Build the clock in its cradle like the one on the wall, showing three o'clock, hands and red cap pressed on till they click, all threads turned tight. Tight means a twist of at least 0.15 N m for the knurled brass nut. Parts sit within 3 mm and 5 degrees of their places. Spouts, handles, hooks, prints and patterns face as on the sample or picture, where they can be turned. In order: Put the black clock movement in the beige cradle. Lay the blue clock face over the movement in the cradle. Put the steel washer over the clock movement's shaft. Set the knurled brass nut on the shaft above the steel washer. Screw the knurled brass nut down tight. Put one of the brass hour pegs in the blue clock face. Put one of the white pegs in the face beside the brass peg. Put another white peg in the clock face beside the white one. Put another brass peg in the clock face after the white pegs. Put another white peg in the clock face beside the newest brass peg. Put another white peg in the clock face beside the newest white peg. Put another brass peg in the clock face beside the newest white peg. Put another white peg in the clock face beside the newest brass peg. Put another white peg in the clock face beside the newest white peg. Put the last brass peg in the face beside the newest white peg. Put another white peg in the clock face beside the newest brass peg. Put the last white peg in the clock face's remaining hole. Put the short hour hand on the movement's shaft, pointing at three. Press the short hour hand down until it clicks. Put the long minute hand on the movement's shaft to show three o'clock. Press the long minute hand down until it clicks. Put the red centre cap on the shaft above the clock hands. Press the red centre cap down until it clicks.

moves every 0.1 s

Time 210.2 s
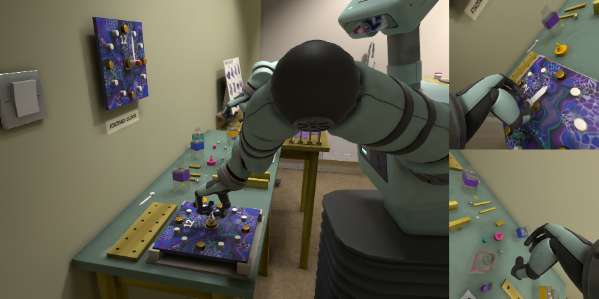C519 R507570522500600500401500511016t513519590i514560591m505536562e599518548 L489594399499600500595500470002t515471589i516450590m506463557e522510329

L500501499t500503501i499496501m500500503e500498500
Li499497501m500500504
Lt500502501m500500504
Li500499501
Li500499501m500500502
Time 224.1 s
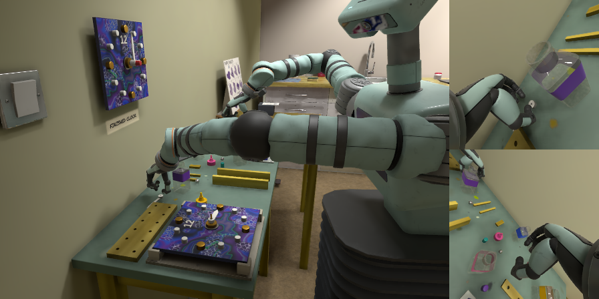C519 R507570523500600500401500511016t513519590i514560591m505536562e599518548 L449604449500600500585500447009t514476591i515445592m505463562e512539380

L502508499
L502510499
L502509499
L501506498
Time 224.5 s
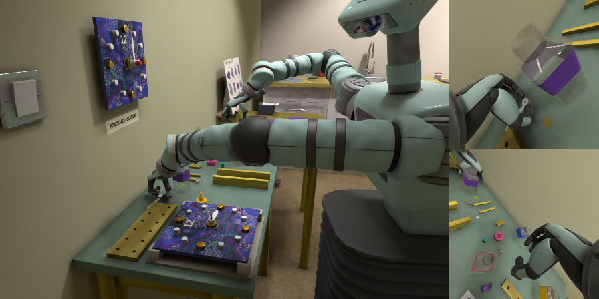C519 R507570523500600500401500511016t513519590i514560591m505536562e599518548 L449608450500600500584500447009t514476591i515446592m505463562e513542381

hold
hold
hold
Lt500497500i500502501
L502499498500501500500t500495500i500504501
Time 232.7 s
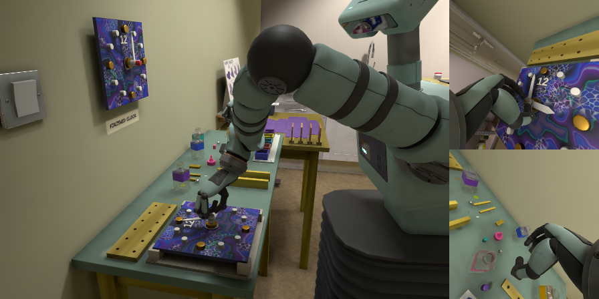C519 R507570523500600500401500511016t513519590i514560591m505536562e599518548 L490593399500600500574500567007t515475590i515446592m505463562e518505355

hold
hold
hold
L501498498t500498500i500504500
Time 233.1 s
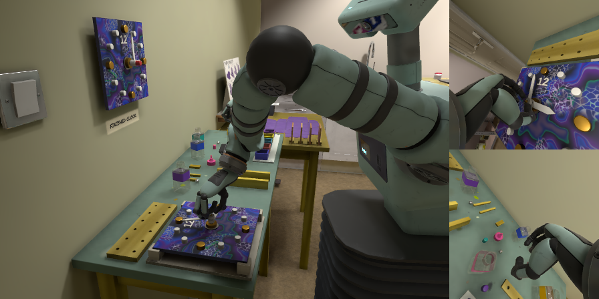C519 R507570523500600500401500511016t513519590i514560591m505536562e599518548 L490593399500600500574500567007t515475590i515446592m505463562e518505355

L500498497t500496500i500505500
L500500497i500505500
hold
L501502499
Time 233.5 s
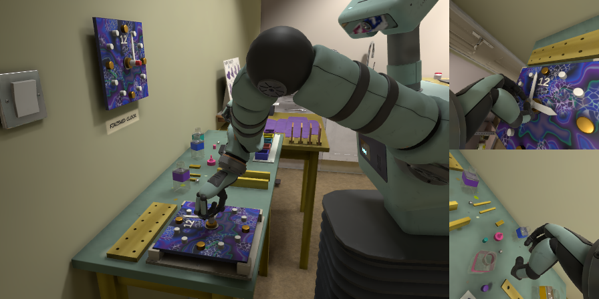C519 R507570522500600500401500511016t513519590i514560591m505536562e599518548 L489593398500600500574500567001t515471590i515451592m505463562e517505355

L501503499t500502500i500502499
Lt500499499i501504498m500500499
L501502499500502500500m500500497
L501502499500513500500
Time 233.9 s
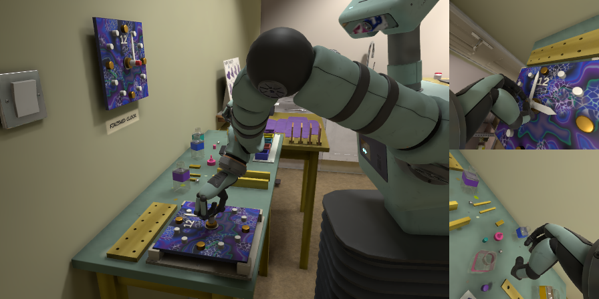C519 R507570523500600500401500511016t513519590i514560591m505536562e599518548 L489594398500600500577500564001t515471589i516452591m505463560e517505354

L501501499500523500500i500504499m500500497
L501501499500517500500
L502501499500507500500m500500497
hold
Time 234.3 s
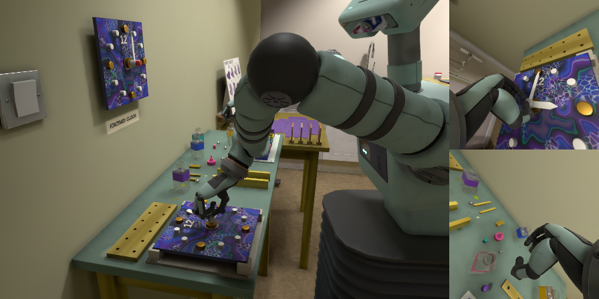C519 R507570522500600500401500511016t513519590i514560591m505536562e599518548 L489594398499600500588500547000t515470588i515452591m506463557e517507348

hold
hold
hold
L502501499500486500500
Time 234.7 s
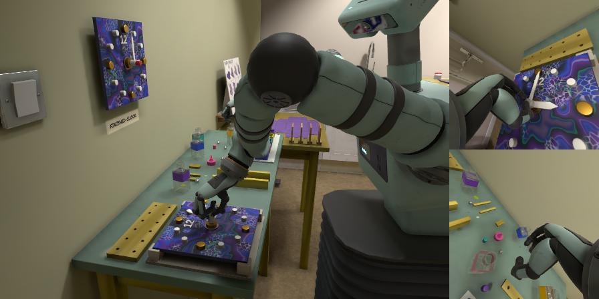C519 R507570522500600500401500511016t513519590i514560591m505536562e599518548 L489594398500600501587500550000t515470588i515453591m506463556e517507348

L502501500500475500500
L502501500499482500500
Lm500500499
hold
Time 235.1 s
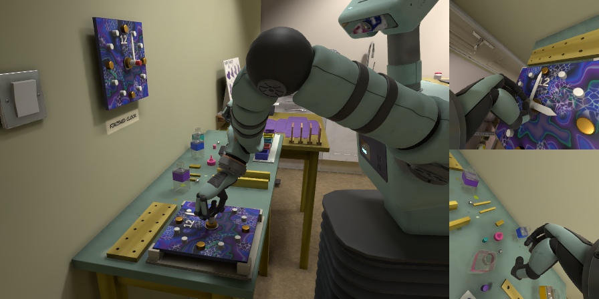C519 R507570523500600500401500511016t513519590i514560591m505536562e599518548 L489594398499600500574501567000t514470588i516453591m506463556e517505355

hold
Lt501500501m500500499
hold
Li501502499
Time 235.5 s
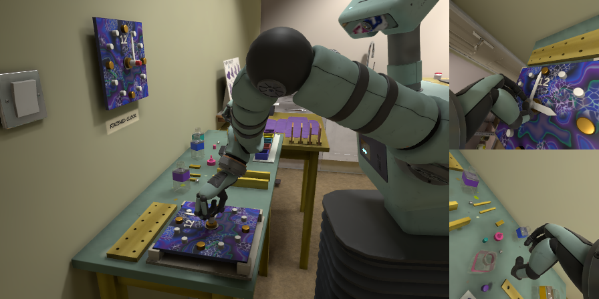C519 R507570522500600500401500511016t513519590i514560591m505536562e599518548 L489594398499600500574501567000t514470588i516453591m506463555e517505355

hold
Li500502499
hold
L501501500500499499500
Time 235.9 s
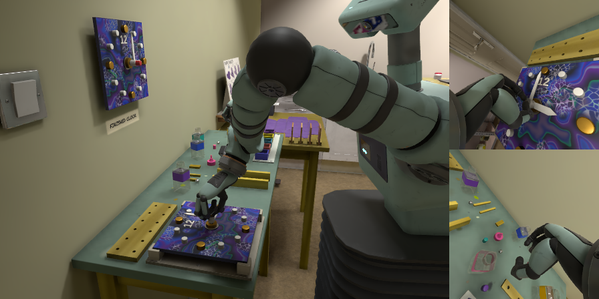C519 R507570522500600500401500511016t513519590i514560591m505536562e599518548 L489594398500600500574500567000t515470588i515453591m506463555e517505355

L502502500500496499500e504490514
L502502500500493500500e509481526
L501502500
L501503500500498500500
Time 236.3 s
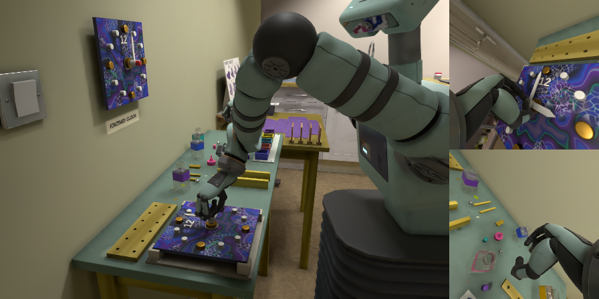C519 R507570523500600500401500511016t513519590i514560591m505536562e599518548 L489594398500600500570500572000t514470588i515452591m506463555e520500362

hold
L501503499
hold
hold
hold
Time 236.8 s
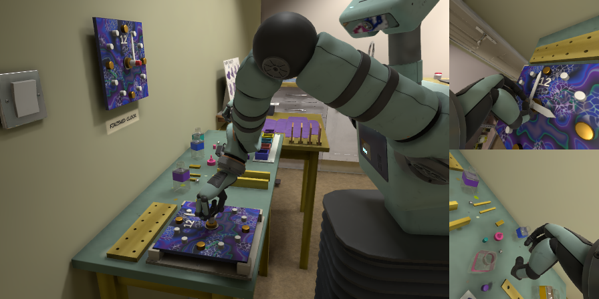C519 R507570522500600500401500511016t513519590i514560591m505536562e599518548 L489594398500600500569500572000t514470588i516452590m506463555e520500362

L501505499
L501507499
hold
Lm500500501
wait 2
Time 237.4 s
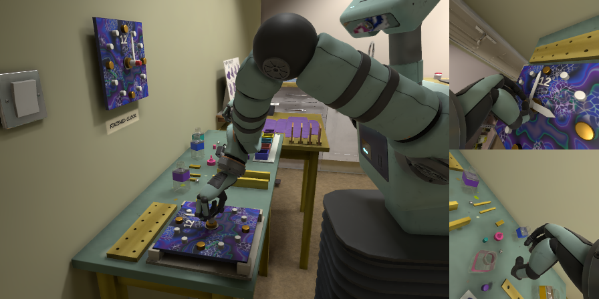C519 R507570522500600500401500511016t513519590i514560591m505536562e599518548 L489594398500600500569500572000t514470587i516452590m506463556e520501362

hold
R495500499t500494500i500506500 L501503500t500500501i500501500
R488502499t499489502i499511501 L501500500t500499500i500501500
R479505500500499500500t499484508i499516508 L501497500t500501500i500499500
